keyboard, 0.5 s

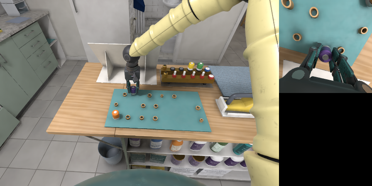R -38 566 589, 0 100 0, -100 0 4, 34. Base. Camera 622, 0 72 70, 100 0 0

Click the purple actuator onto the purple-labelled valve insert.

> d50 r63 w13 x34
